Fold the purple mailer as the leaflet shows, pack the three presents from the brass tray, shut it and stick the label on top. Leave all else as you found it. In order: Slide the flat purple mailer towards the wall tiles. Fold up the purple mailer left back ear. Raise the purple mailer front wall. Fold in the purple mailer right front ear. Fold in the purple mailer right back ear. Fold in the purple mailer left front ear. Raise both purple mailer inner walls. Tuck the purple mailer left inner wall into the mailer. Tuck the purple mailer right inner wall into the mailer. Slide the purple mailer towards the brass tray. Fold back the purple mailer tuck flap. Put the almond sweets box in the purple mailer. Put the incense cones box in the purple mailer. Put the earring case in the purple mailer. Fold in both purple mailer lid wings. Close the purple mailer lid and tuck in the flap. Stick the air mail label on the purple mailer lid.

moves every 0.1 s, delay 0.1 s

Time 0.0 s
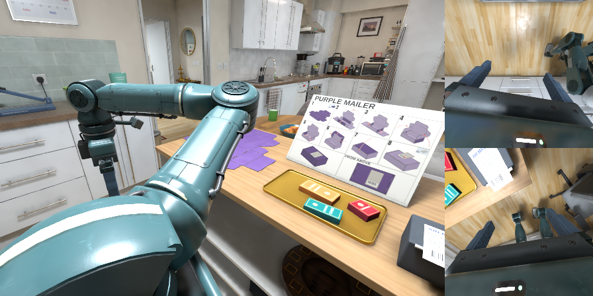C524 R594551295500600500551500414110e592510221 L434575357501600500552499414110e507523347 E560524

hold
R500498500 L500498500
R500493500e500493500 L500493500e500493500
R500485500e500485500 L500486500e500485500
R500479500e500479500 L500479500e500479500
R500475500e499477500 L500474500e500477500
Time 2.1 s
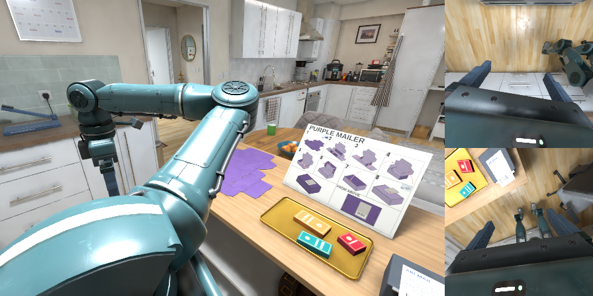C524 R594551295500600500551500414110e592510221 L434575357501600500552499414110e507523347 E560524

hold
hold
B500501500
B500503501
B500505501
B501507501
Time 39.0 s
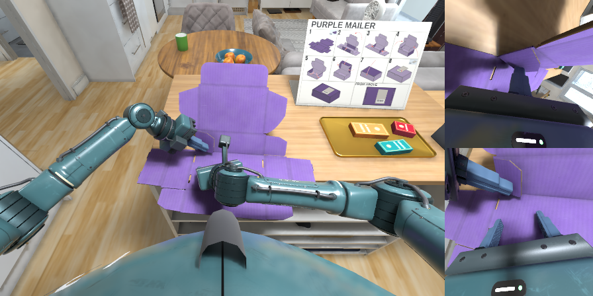C549 R495626341479567571596500529070e581589292 L491619355571568515567427514000e410588284 E500549

hold
hold
hold
hold
L500502502
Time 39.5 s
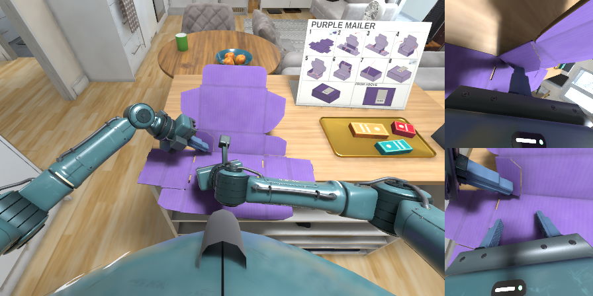C549 R495626341479567571596500529070e581589292 L491619355571568515567427514000e410588284 E500549

L500502503
hold
hold
L500501501
hold
L500495499
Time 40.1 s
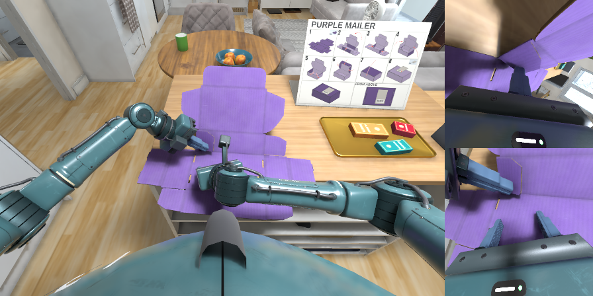C549 R495626341479567571596500529070e581589292 L491619355571568515567427514000e411588284 E500549

L500484496
R505507488494502501460 L500475494e489491501
R510496471490504502460 L499472493
R516490455488506504460 L503477492500503505540
R521492446489507505460e519507484 L509487490500508515540
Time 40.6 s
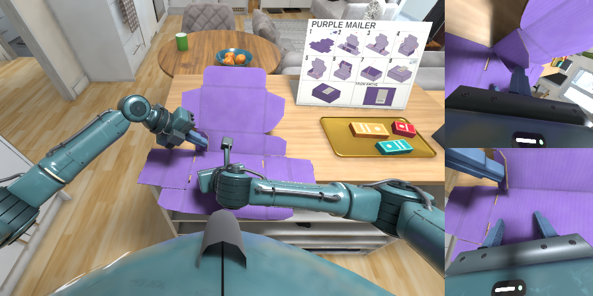C549 R497625335480571567596502526059e583589291 L491610352571568515567427514000e407585284 E500549

R525499441490507505460e522508479 L514495490500512523540
R526503441489506505460e522509475 L514498491500513527540
R524507443491505504500e521510472 L512502491500513527540
R522513447e521509471 L510508492500513527537
R517525467e519505476 L506514494500513526500
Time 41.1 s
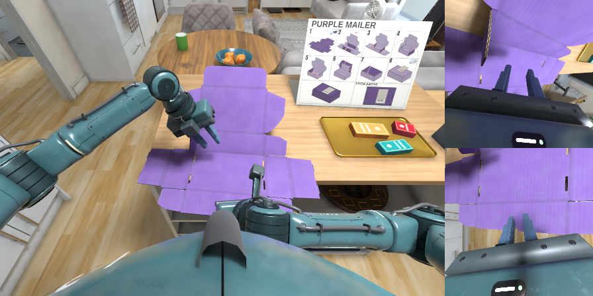C549 R509623307480580556598514514014e594593280 L497607347542591504591458498037e417575298 E500549

R510538500e514500486 L501519496500513526500
R504537517e507499494 L497527498500511522500
R501520512e502499498 L496537500500508515500
L497537500500504508500
L499525499
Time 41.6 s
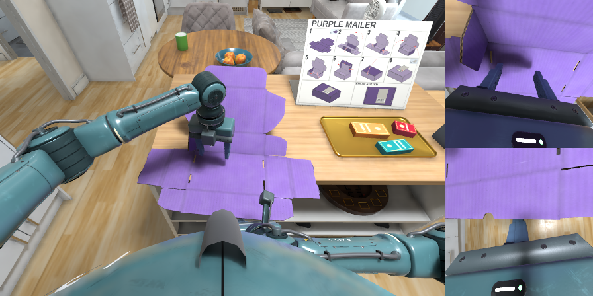C549 R514637303481581556598514513000e600594273 L498619345503600500598497479065e432570305 E500549

L500514500
L500510500501500500500
L499510500
L499510500
hold
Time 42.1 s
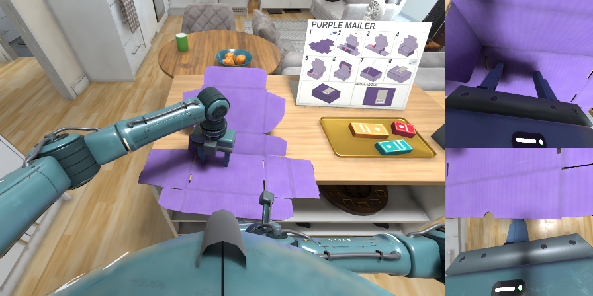C549 R514637303481581556598514514000e600594273 L498626346501600501597499477065e434572305 E500549

L499510500
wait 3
R500500502
hold
R500501502
hold
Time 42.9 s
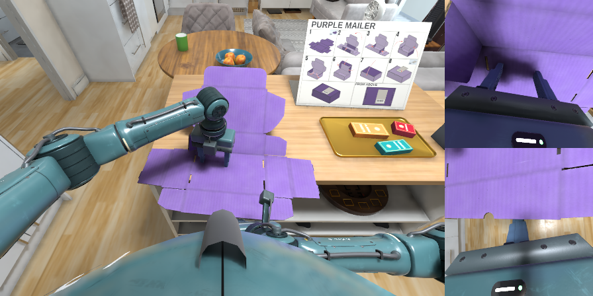C549 R514637303481581556598514514000e600594273 L498626346501600500597499477064e434572304 E500549

hold
R502485502
R504470505
R505463510
R504465517e500487517
R503469526500501502500e503484518
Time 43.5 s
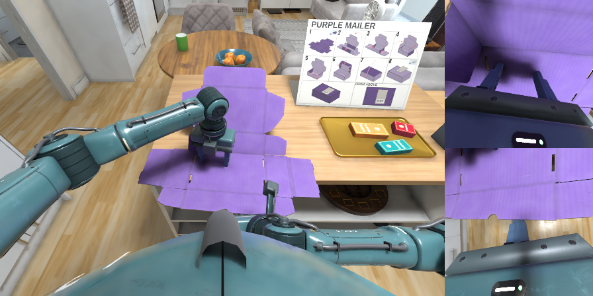C549 R515628305480581555598514514000e601592276 L498626346501600501597499478065e434572304 E500549

R503476533499502505500
R504483538497504509500
R504489540496505513500
R503498541495505515500
R503504538496505514500 L498510498499501502500
